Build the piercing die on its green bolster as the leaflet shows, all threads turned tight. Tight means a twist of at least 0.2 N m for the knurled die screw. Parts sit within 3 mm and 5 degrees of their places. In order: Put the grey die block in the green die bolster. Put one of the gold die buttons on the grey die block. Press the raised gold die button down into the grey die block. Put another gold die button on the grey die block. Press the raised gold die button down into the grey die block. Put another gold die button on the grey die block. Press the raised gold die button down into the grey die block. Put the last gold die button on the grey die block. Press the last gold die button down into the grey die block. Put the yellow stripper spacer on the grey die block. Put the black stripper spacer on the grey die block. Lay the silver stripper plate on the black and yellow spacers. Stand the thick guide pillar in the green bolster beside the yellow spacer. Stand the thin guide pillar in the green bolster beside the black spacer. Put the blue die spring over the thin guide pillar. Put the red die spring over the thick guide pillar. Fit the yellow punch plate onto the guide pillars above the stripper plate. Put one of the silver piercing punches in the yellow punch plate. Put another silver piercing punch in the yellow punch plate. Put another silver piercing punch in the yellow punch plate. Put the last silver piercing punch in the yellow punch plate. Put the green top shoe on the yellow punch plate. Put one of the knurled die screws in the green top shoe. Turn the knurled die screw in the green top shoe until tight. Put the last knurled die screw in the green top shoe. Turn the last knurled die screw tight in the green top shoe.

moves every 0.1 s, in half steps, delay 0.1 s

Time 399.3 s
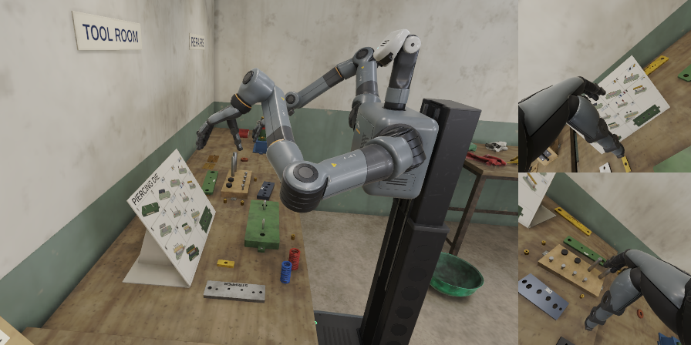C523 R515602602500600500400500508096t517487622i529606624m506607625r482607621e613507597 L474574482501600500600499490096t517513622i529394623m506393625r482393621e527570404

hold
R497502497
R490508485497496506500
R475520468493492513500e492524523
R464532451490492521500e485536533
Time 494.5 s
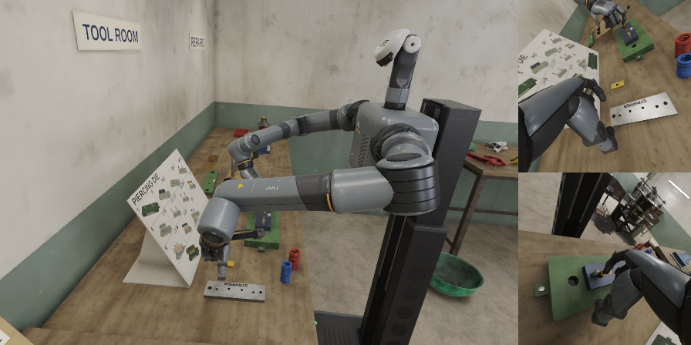C523 R505643522497600502568503426034t517512612i527581613m506544575r487540566e553579593 L482633410502600498528497404035t517488612i527418613m506456575r487460567e564550368

R500516500
R499522501
R497526503
R497528503e499502499
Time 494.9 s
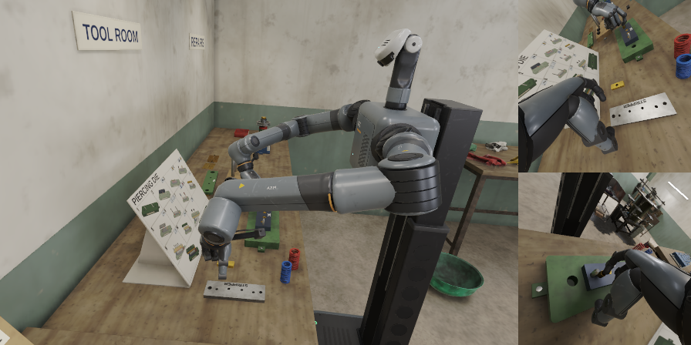C523 R505644521498600501568502427033t517512612i527579611m506544575r487540566e553580592 L482633410502600498528497404035t517488612i527418613m506456575r487460567e564550368

R497528503i500504504
hold
Ri500507506
hold
Ri501509507
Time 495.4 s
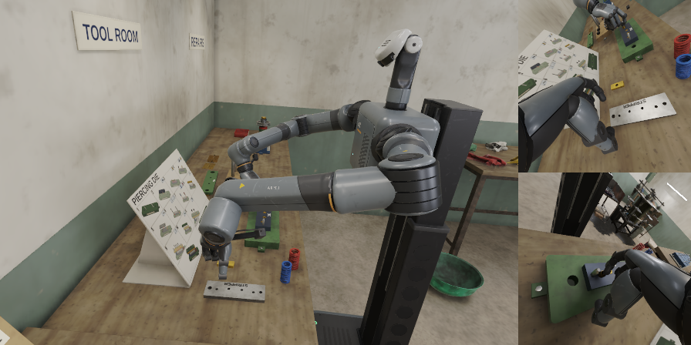C523 R505645521498600500568501427032t517512612i527577609m506544575r487540566e552580591 L483633410502600498528497404035t517488612i527418613m506456575r487460567e564550368

Ri501510507
R499530504i501511507
R500538503i501512506
R501542501i501512506
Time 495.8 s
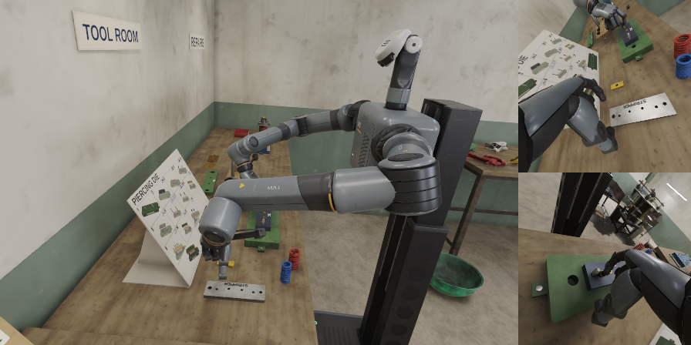C523 R505645521499600500568501427033t517512612i527577611m506544575r487540566e552580591 L483633410502600498528497404035t517488612i527418613m506456575r487460567e564550368

R500542503i501513506
R500540503
R500540503i501513505
hold
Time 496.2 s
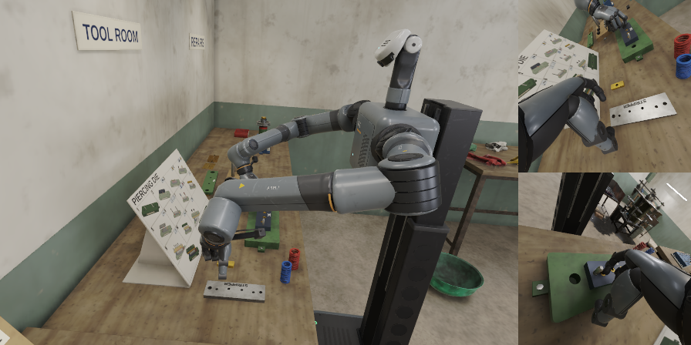C523 R505647521499600500568501427033t517512612i527579612m506544575r487540567e552581591 L482633410502600498528497404035t517488612i527418613m506456575r487460567e564550368

hold
Ri501514506
hold
R500534503 L494504503t500497496i500503496
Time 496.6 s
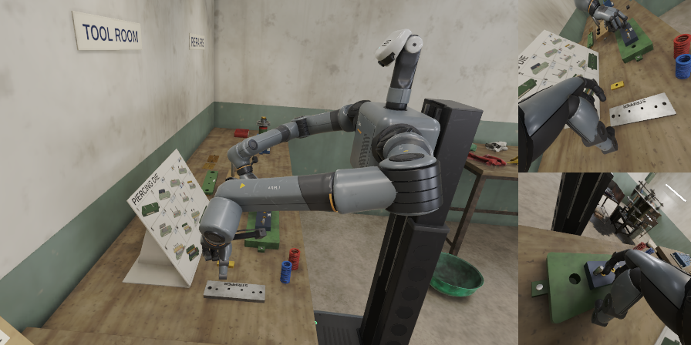C523 R505647521499600500568500427033t517512612i527579611m506544575r487540567e552581591 L483633410502600498528497404035t517488612i527418613m506456575r487460567e564550368

R500518503i501514506 L495510514500504500500t500492496i499509496
R500498506i501515505 L496520530500506500500t500498500i500501500
R503474517504506504500 L497534555501512499500t500496499i500504499m500500498r500500499
R508454532503514503500 L500544578503518500500t500498499m500501500r500500501
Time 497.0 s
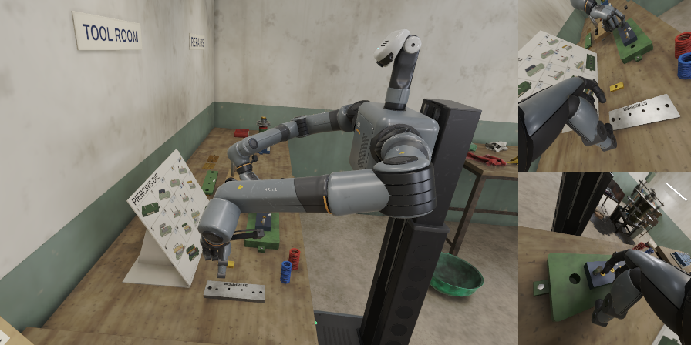C523 R505646522499600500568501427035t517512612i527583615m506544575r487540567e552581592 L482635413502600498526497403027t517483609i527424610m506456575r487460567e563551369

R512452554501524504500i499494498 L501550590501520501500t500498498i500502498m500500501r500500501
R517466572500532503500i499489497 L503554595501522501500t500498499i500503499m500500501r500500501e452540529
R515480582500534500500i499490497 L502554593501522501500t500499499
R513484585500536500500e566460550 L500552586501518501500t500495499i499506498m500500497r500500497
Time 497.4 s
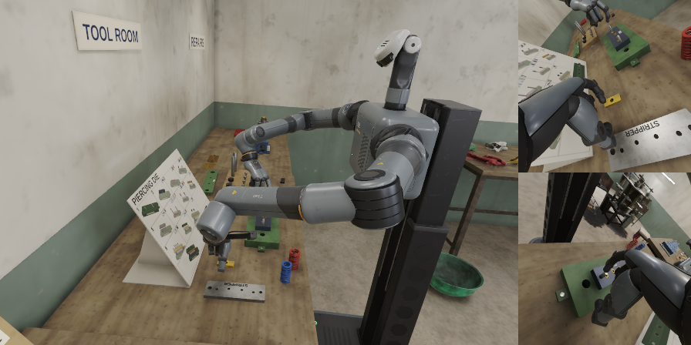C523 R508637535497600502552503415036t517512612i527584614m506544575r487540567e561575602 L482647434502600499509499400023t517481608i526426609m506456575r487460567e554560373

R514484583500536500500i500498499e570456546 L500546561501512501500t500497500i500502500m500499500r500500499
R517482583500536500500e569454538 L501534537501508501500t500497499i500504499m500500499r500500499
R518484582500536500500 L502516516501504501500t500501500i500499501m500500502r500500501
R517486583500536500500 Lt500500499i500502500m500501500
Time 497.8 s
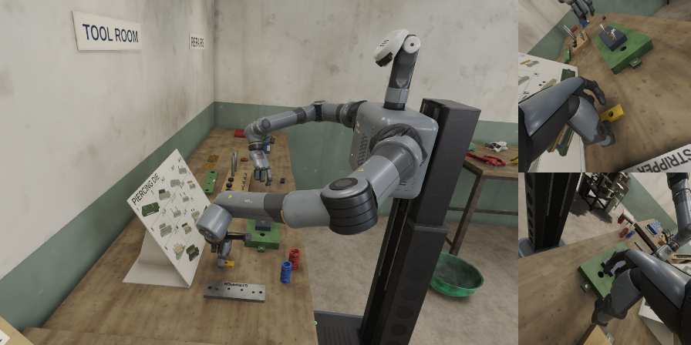C523 R511634553498600503528503404034t517512612i527581613m506544575r487540567e576566612 L482656446501600500500500400018t518477607i526431608m506456574r487460566e546568380

R516490585500536500500 L500500500t500501501i500498501m500500501r500500501
R514496586500538500500
R516500585500538500500
R516500585499536499500
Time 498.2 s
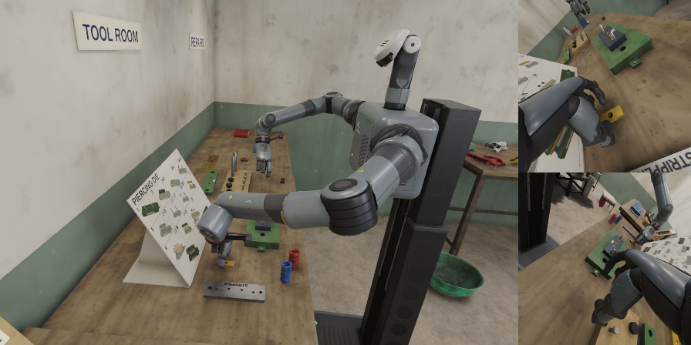C523 R513632568498600503504503400034t517512612i527581613m506544575r487540567e589556616 L482656446501600500500500400019t517478608i526430609m506456575r487460567e546568380

R516500585500536500500
R516500585500536500500
R516500585501536499500
R515500582501534499500
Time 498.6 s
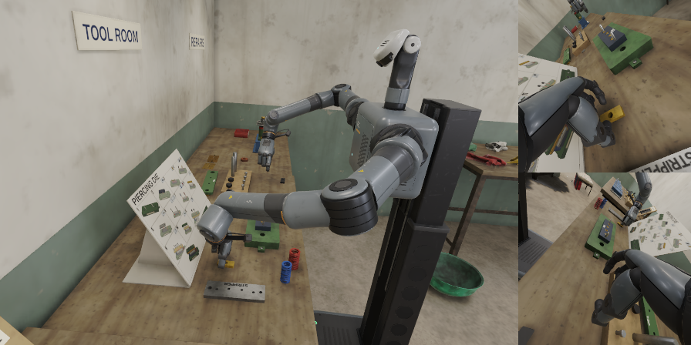C523 R517632589499600502474502404034t517512612i527581613m506544575r487540567e599547617 L482656446501600500500500400019t517478608i526429609m506456575r487460567e546568380

R512502568500528500500
R509502551500520500500
R506500528500512500500
hold
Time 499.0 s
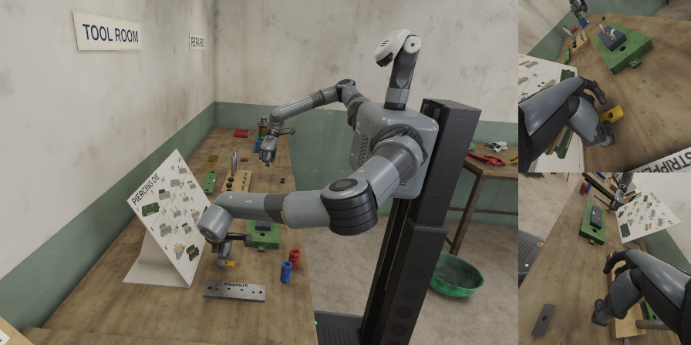C523 R519632602500600503456502410034t517512612i527581613m506544575r487540567e603541616 L482656446501600500500500400019t517478608i526429609m506456575r487460567e546568380

hold
hold
hold
L500504500
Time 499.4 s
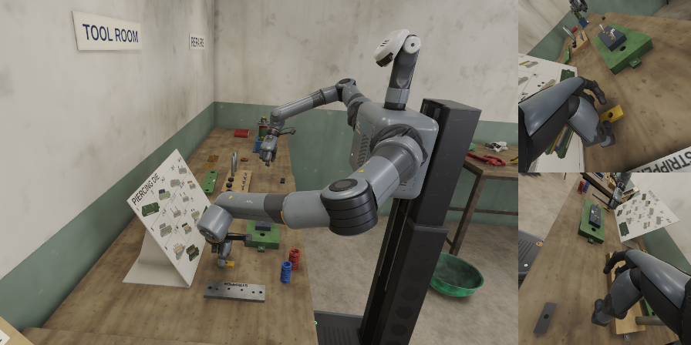C523 R519632603500600503455502411034t517512612i527581613m506544575r487540567e603541616 L482656446501600500500500400019t517478608i526429609m506456575r487460567e546568380

L501510499
L503518497
L503522497
L503520500
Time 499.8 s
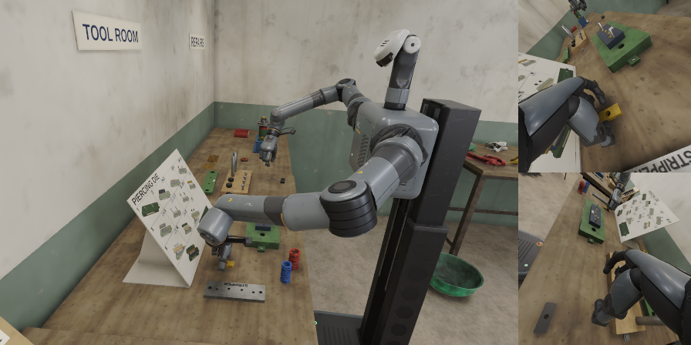C523 R519632602500600503455502411034t517512612i527581613m506544575r487540567e603541616 L482658446501600500500500400019t517478608i526429609m506456575r487460567e546569380

L501516501
hold
hold
Lt500497500i500503500
Lt500495500i500505500
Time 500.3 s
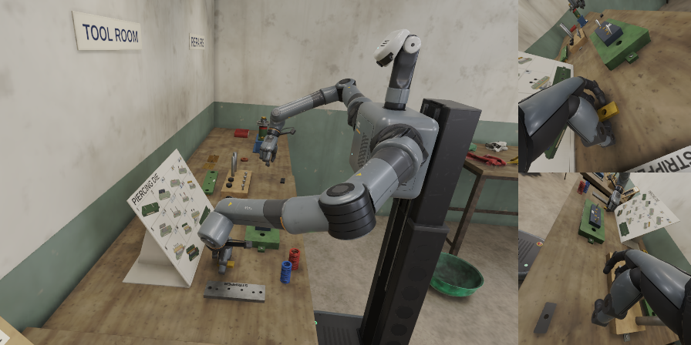C523 R519632602500600503455502411034t517512612i527581613m506544575r487540567e603541616 L482661446501600500500500400019t517478608i526429609m506456575r487460567e546571381

hold
L500502500i500505500
Lt500498500i500505500
hold
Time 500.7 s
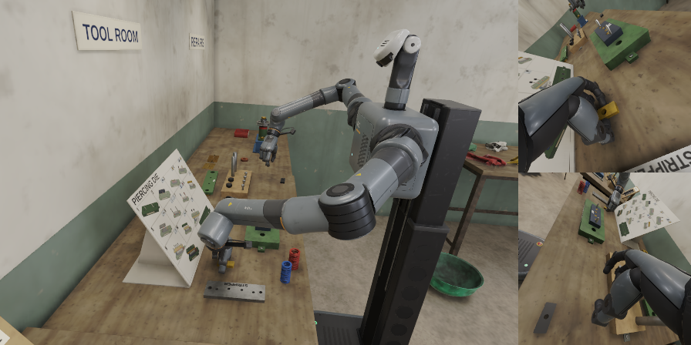C523 R519632602500600503455502411034t517512612i527581613m506544575r487540567e603541616 L482661446501600500500500400013t518474608i526434609m506456575r487460567e546571381

L500504500t500498500i500505500
Lt500501500i500501500
L500502500t500499499i500502499m500500499r500500499
Lt500496498i500503498m500500497r500500497
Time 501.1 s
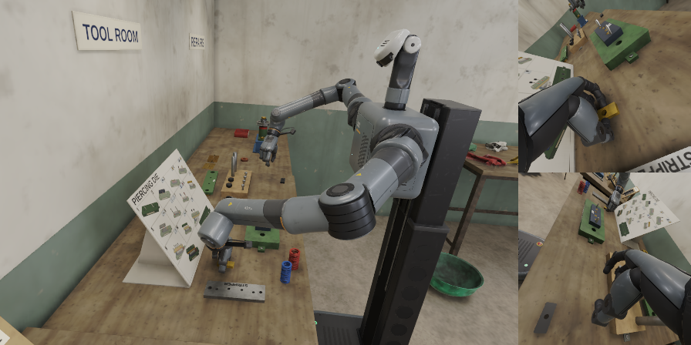C523 R519632602500600503455502411034t517512612i527581613m506544575r487540567e603541616 L482661446501600500500500400010t518473608i525438609m506456575r487460567e546571381

Lt501495498i500504498
R500500500 Lm500500497r500500497
Lt501495499i500506498m500500497r500500497
Lm500500497r500500497
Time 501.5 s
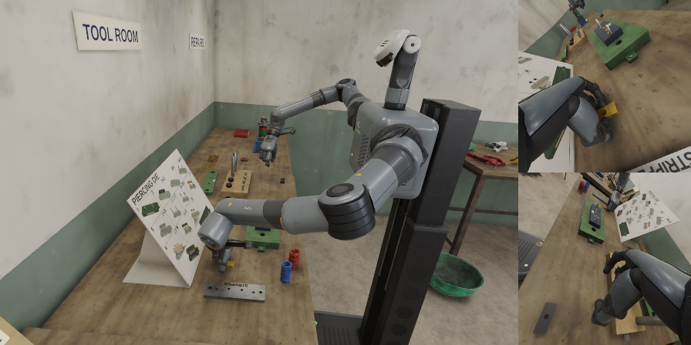C523 R519632602500600503455502411034t517512612i527581613m506544575r487540567e603541616 L482661446501600500500500400008t517472607i525438608m506456572r487460564e546571381

Lm500500497r500500497
L500500500
L500492500m500500497r500499497
L501480501
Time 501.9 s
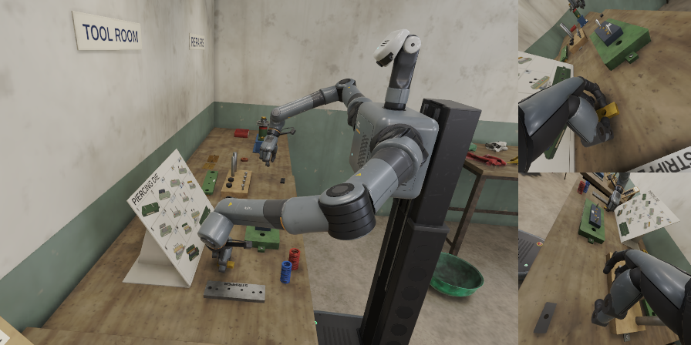C523 R519632603500600503455502411034t517512612i527581613m506544575r487540567e603541616 L482661446501600500500500400008t517471607i525438608m506456568r487460560e546571381

L506460517
L515448537m500500497r500499498
L525444560500498500500
L532444579e493472502
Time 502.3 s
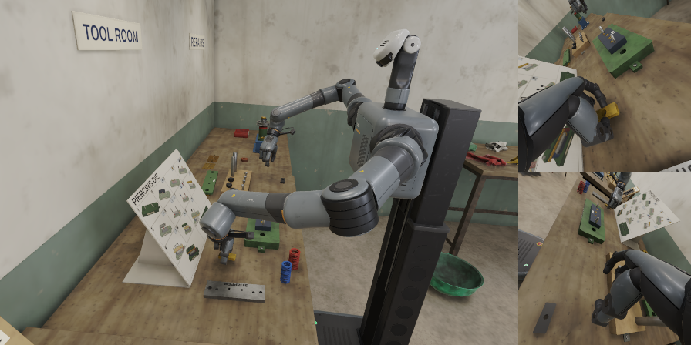C523 R519632602500600503455502411034t517512612i527581613m506544575r487540567e603541616 L483655448501600500500500400008t517471607i525438609m506456566r487459558e546568379

L537446589500498500500e487476507
L537446591e482480513
L538448593501498499500e479482516
L537448594503496500500
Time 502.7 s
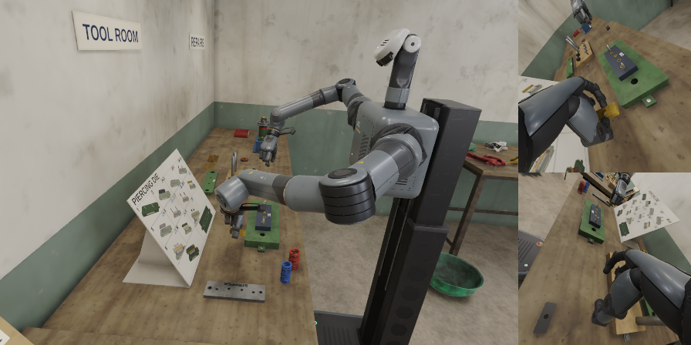C523 R519632603500600503455502411034t517512612i527581613m506544575r487540567e603541616 L491642467501600499502499400008t517471607i525438609m506456564r487458557e544563381

L540462594
L540476597500498500500
L540492600500498500500
L541506601
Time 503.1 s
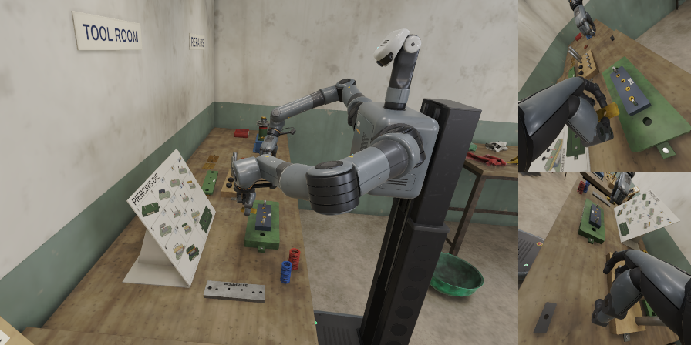C523 R519632602500600503455502411034t517512612i527581613m506544575r487540567e603541616 L499634488501600500504500400008t517471607i525438609m506456564r487458557e537562387

L543514603503498500500
L541516601501496499500e466536567
L538518596500496500500e470536571
L534520586e477534567
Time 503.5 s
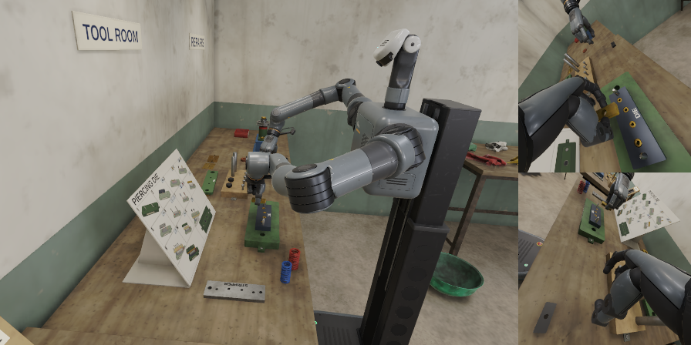C523 R519632603500600503455502411034t517512612i527581613m506544575r487540567e603541616 L508636510502600500505500400008t517471607i525438609m506456564r487458557e529569400

L525522560
L515520534
L507512513
hold
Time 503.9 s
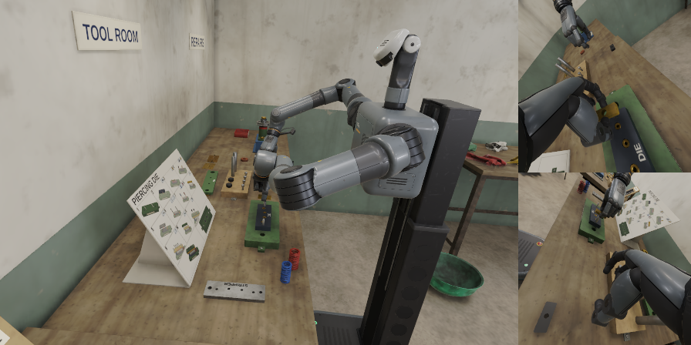C523 R519632603500600503455502411034t517512612i527581613m506544575r487540567e603541616 L513640524501600499506499400008t517471607i525438609m506456564r487458557e526575412

hold
hold
L500500500503496500500
L499500499504494499500
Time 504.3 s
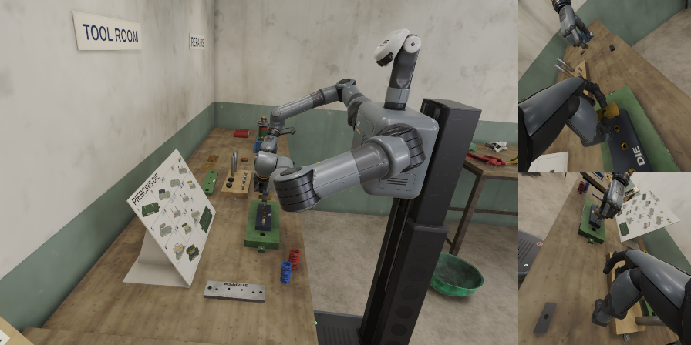C523 R519632602500600503455502411034t517512612i527581613m506544575r487540567e603541616 L514641524501600500506500400008t517471607i525438609m506456564r487458557e526576412

L499502499504492499500
L500502500504492499500
hold
hold
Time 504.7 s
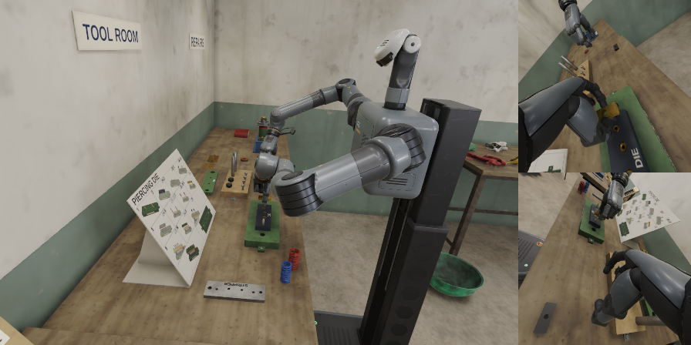C523 R519632602500600503455502411034t517512612i527581613m506544575r487540567e603541616 L514641524502600503512503401008t517471607i525438609m506456564r487458557e527578410

L500498500
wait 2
L500502500
L500504500500498503500
L501506499
